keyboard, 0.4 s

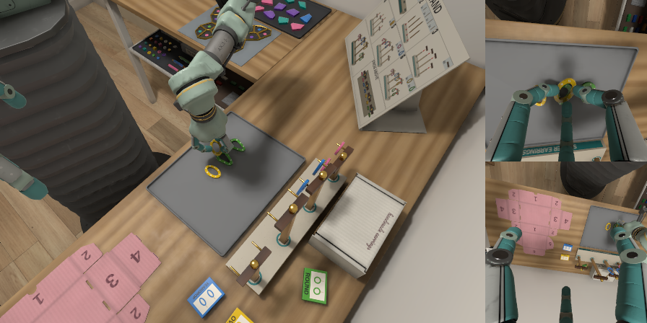R -290 254 167, 0 100 0, 87 0 50, 142, tips 0 -82 147, 71 41 147, -71 41 147. L -92 636 437, 7 99 10, 12 -11 99, 25, tips 0 21 145, 18 -10 146, -18 -9 146. Base. Camera 690, -3 86 52, 100 3 0

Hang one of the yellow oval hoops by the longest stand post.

L> d21 r5 s29 i3 e15 l7 x14
